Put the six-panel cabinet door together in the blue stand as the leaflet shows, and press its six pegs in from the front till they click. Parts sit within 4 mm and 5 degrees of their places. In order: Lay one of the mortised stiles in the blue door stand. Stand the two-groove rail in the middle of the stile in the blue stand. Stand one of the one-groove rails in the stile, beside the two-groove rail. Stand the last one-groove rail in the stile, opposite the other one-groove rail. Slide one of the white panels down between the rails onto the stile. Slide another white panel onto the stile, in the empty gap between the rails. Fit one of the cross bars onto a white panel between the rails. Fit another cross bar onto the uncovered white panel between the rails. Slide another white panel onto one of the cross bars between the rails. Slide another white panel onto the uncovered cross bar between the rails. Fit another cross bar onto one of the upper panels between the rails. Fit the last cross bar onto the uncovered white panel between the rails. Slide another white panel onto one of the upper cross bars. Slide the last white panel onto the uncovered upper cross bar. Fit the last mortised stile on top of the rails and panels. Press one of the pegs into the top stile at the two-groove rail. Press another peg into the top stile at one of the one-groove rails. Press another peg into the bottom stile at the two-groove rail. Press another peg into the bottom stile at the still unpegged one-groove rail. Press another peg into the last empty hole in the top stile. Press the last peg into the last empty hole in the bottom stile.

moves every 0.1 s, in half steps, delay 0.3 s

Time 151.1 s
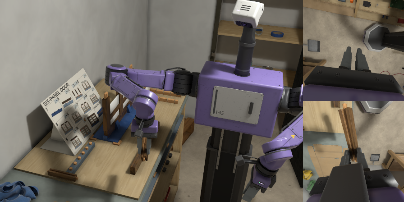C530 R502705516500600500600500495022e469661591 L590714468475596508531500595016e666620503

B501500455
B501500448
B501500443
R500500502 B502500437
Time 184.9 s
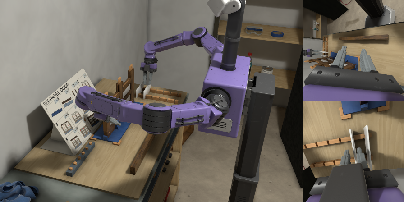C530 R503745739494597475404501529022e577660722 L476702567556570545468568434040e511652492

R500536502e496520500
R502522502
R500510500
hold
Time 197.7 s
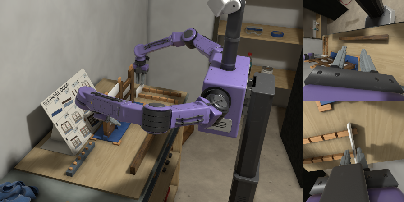C530 R493748744501600500404501529022e563660714 L476702567556570545468568434040e511652492

hold
R500498500500500500478
hold
R500500500
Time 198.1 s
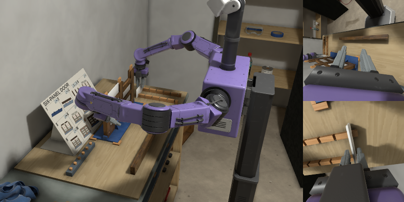C530 R493754744501600500404501529022e562663714 L476702568556570545468568434040e511652492

hold
R500496500
R500478500
R500458500e517484508
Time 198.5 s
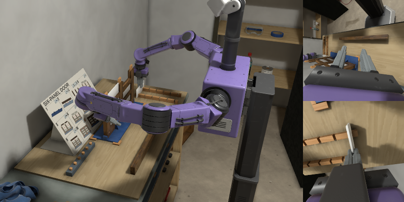C530 R492753744501600500404501529005e562663714 L476702567556570545468568434040e511652492

R502446500e519476508
R502450500
R502466500
hold
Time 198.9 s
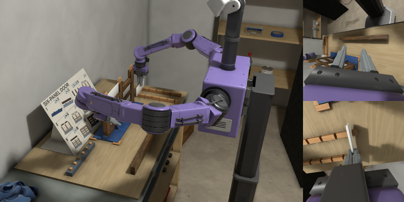C530 R492749744501600500404501529005e563661714 L476702568556570545468568434040e511652492

hold
hold
hold
R509476493
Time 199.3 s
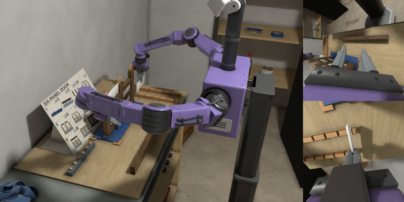C530 R493743744501600500404501529005e565658715 L476702567556570545468568434040e511652492

R520450484
R537422462
R549410442
R546404419500500500500
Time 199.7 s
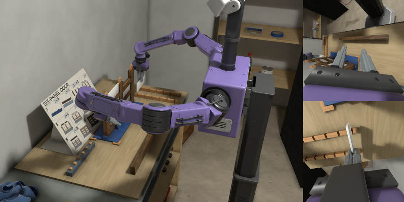C530 R493741744501600500404501529005e565658715 L476702568556570545468568434040e511652492

R537404410e564448506
R520404404
R508404404
R494404403
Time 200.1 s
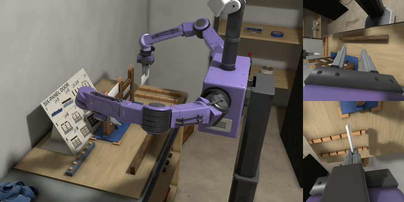C530 R501725733499600501404499529005e578646719 L476702568556570545468568434040e511652492

R486404404
R474404402
R465406405500500500500e467450456
R453408408e456454450
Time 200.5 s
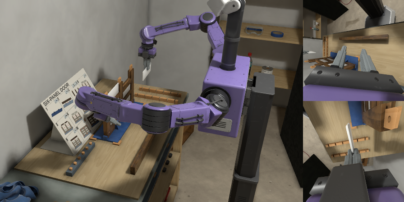C530 R502708715500600501404500529005e584637717 L476702568556570545468568434040e511652492

R442412412e446460443
R428420417 L500500500
R416432425
R406464442
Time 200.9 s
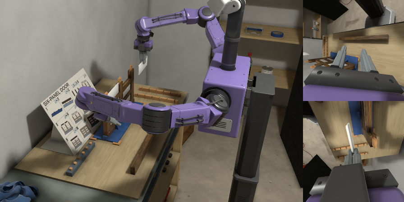C530 R495691698500600501404500529005e579627709 L476702567556570545468568434040e511652492

R406498462
R431532484
R462544497
R488534503
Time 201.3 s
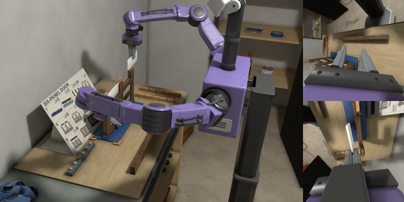C530 R480680686501600501404501529005e565623696 L476702567556570545468568434040e511652492

hold
hold
R502500500
hold
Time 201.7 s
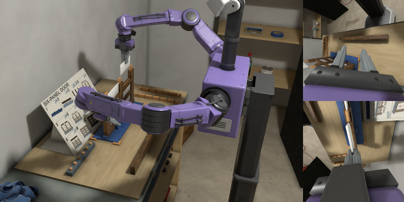C530 R473687684500600501404500529005e556627691 L476702568556570545468568434040e511652492

hold
hold
hold
R502498502
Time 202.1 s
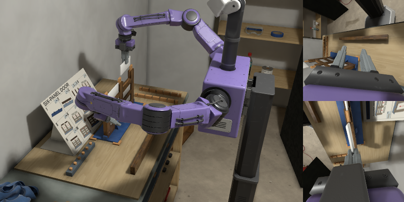C530 R473687684500600501404500529005e556627691 L476702567556570545468568434040e511652492

hold
hold
hold
R500512500
R500524498
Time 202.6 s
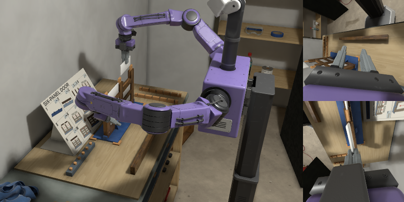C530 R473687685500600501404500529005e556627691 L476702567556570545468568434040e511652492

R500538498
R500540500
R500536500e500514514
R502524502500502502500e501510512
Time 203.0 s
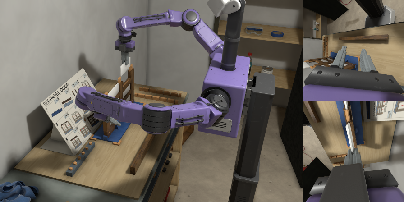C530 R473689685500600501404500529005e556627692 L476702567556570545468568434040e511652492

R502518500
R502522500
R500532498
R500544500
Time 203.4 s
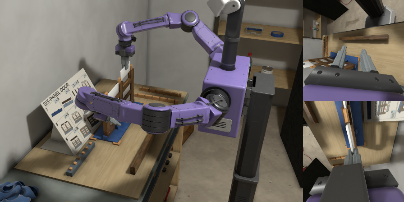C530 R473695685500600501405499530005e556630694 L476702567556570545468568434040e511652492

R500544500
R500540500
R500532500
R500526500
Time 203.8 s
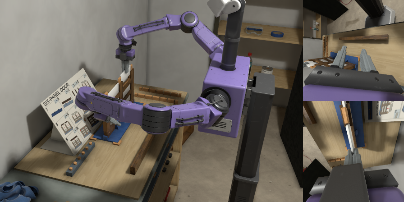C530 R473702684500600501405499530005e555631694 L476702567556570545468568434040e511652492

R500516500
hold
hold
hold
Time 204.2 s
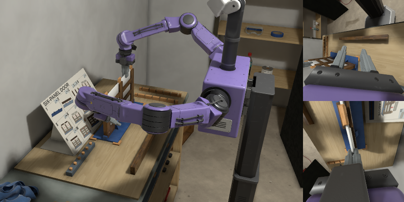C530 R473707685499600501405499530005e554633695 L476702567556570545468568434040e511652492

R500500500500500500511
hold
hold
hold
R502500500
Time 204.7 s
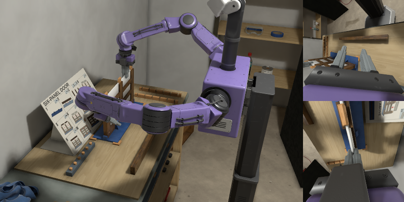C530 R473708685499600501405499530016e554633695 L476702567556570545468568434040e511652492

hold
R500486500
R500460500
R513438490
R540428469502500502500e540458505
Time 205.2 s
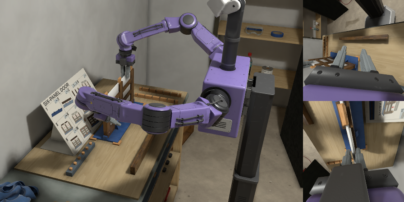C530 R473708685499600501405499530016e554633695 L476702567556570545468568434040e511652492

R562450441502502502500
R573484414503504506500
R571520394501506506528
R565544383499504508500
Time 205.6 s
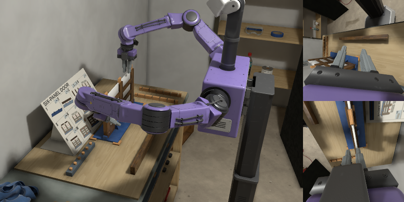C530 R477698681498600501405498530016e558629695 L476702567556570545468568434040e511652492

R557556380497504510500e508478481
R551562379495502511500e497484477
R549562379491500511500
R547564377487498508500
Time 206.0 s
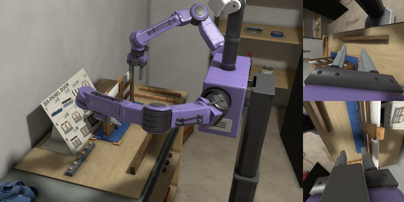C530 R489701663493600502406493533044e566621694 L476702567556570545468568434040e511652492

R545566375483498506500
R543568374481496506500
R541568374477496503500e457512456
R541568374475494503500e451520454
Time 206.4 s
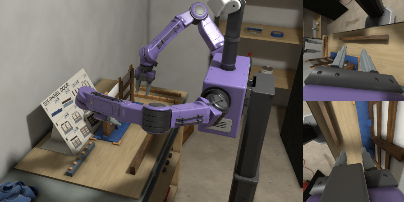C530 R498712641487599497406489533044e564618688 L476702568556570545468568434040e511652492

R536572373474494499500e442530449
R527578374474494497500e435540442
R510588388474496495500e428560445
R486596414478496495500e426580459
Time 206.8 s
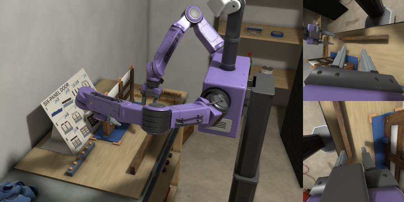C530 R505724618485598484406491532044e557619680 L476702567556570545468568434040e511652492

R474594447482496496500
R477582473
R487558492
hold
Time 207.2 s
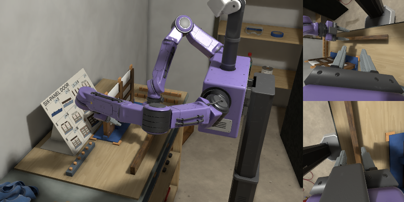C530 R506740600489595471405498530044e544628669 L476702567556570545468568434040e511652492

hold
hold
hold
R500502500
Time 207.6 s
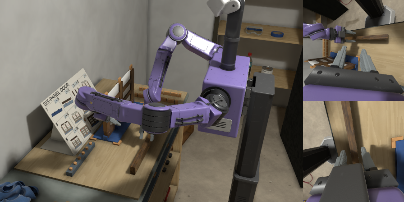C530 R504750598490594468404500530044e538638667 L476702568556570545468568434040e511652492

R500512500
R500532500
R498544500
R500544500
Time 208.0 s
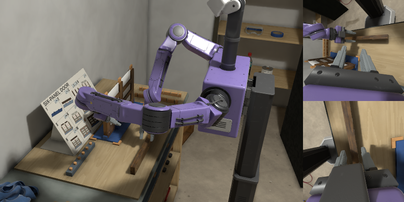C530 R504750598490594468404500530044e538638667 L476702567556570545468568434040e511652492

R498530500
hold
R500504500
hold
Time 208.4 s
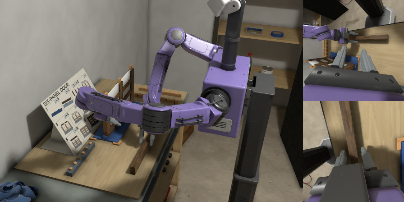C530 R504757598490594468404500530044e536642664 L476702567556570545468568434040e511652492

R502500500500500502460
R500500500500500502460
R500500500500500500470
hold
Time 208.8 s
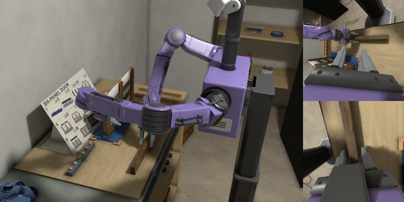C530 R504758598490594468404500530043e535643663 L476702567556570545468568434040e511652492

R500486500
R500460500
R500438500
R500430500
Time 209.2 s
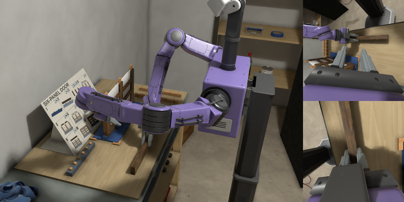C530 R504758598490594467404500530022e535643663 L476702567556570545468568434040e511652492

R502446500
R500468500
hold
R500498500
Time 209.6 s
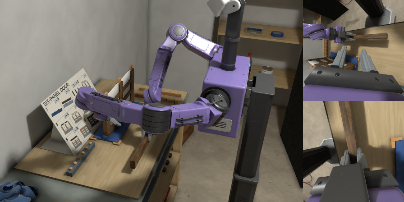C530 R504748598489594468405500530022e538637666 L476702567556570545468568434040e511652492

hold
hold
hold
R498474504e508494519
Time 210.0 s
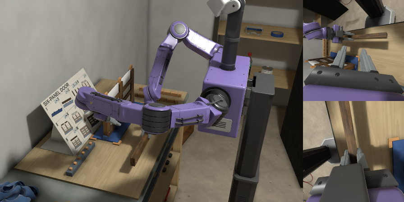C530 R504746598490594467404500530022e539636668 L476702567556570545468568434040e511652492

R493446511
R482416532
R471404553
R461400572
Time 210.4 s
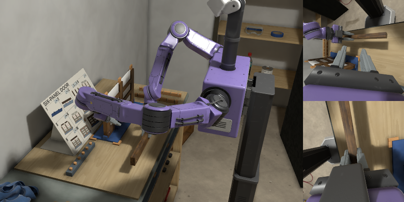C530 R504744598490594468404500530022e540635668 L476702567556570545468568434040e511652492

R454404583
R449408587
R447410588e541504563
R447412590e536506553
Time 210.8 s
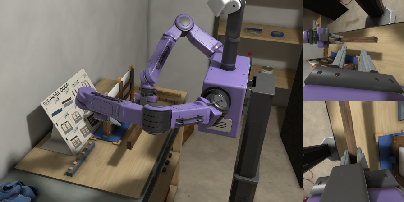C530 R498727607490594468404500529022e546631680 L476702567556570545468568434040e511652492

R448414592e531506544
R448414592
R446416594
R446418594
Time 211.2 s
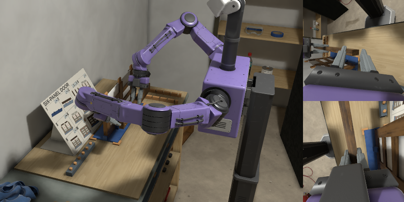C530 R489711623490594467404500529022e554631692 L476702567556570545468568434040e511652492

R444418594
R444422596
R444428596
R448456592
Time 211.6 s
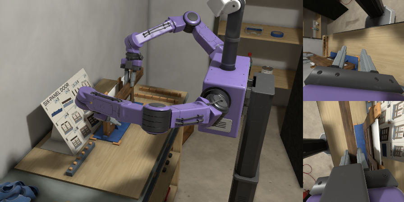C530 R479696640490594467404500529022e558631697 L476702568556570545468568434040e511652492

R454488579
R469522553
R485536526
R495532509e495518509
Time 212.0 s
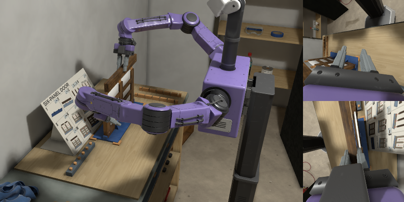C530 R469685657490594467404500529022e556632697 L476702567556570545468568434040e511652492

hold
hold
hold
hold
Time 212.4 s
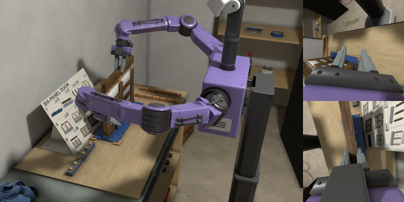C530 R466690663490594467404500530022e554636697 L476702568556570545468568434040e511652492

hold
hold
R502498498
R502496496
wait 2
R500498500
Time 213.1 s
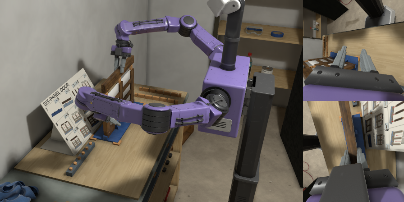C530 R466690662490594467404500530022e554637698 L476702567556570545468568434040e511652492

hold
hold
R502506500
R502514500
R502518500
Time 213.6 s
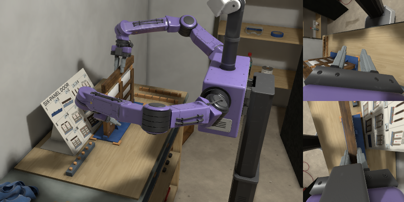C530 R466690662490594468404500530022e554637697 L476702567556570545468568434040e511652492

R500516500
R500516500
R502518500
R502522500
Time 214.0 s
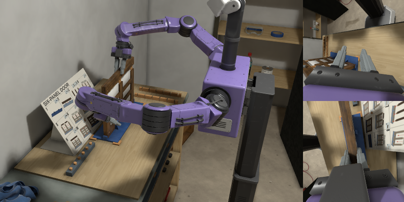C530 R466693662490594468404500530022e554637698 L476702567556570545468568434040e511652492

R502522500
R500520500
R500516500
hold
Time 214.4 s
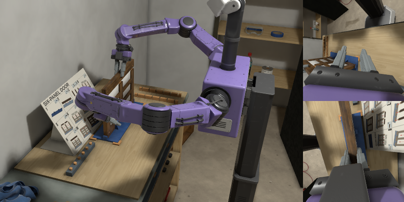C530 R466696662490594468404500530022e554638698 L476702567556570545468568434040e511652492

hold
R502500500
hold
hold
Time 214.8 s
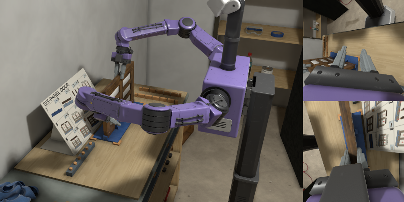C530 R466699662490594467404500530022e553639699 L476702567556570545468568434040e511652492

hold
R500500500500500500518 L484516514500500504500
L464532532499500512490
L439556553499500528500
R500498502 L424570565497500542500
R500474502 L413580572495500556500
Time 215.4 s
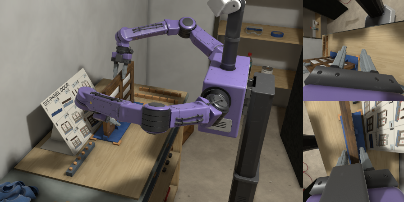C530 R466699662489594467404500530040e553639699 L475703569555571545467567434040e511652493

R502444500 L408582573494502566500e472512547
R513410495 L406582573491502571500
R529392489 L407584571489504573500
R557388481e545452508 L407584567487504571500
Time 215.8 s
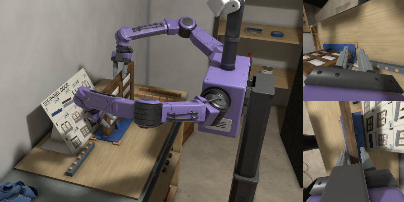C530 R466697662490594467404500530040e553639699 L461716580535584542451555432030e505652502

R582396476e564452520 L412588564486504567500
R600406470e577454526 L429594552485504557500
R611410467e582456524 L449596540487504545500
R615416466 L471586521492502529500
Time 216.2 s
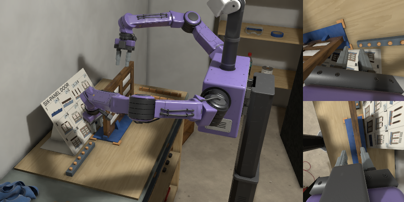C530 R472678660489594468405499530040e558632698 L444732592498594535432524431030e499654513

R615418464 L487566508
R615420464 L496538502
R611424463
R592438471 L500502500500500502500
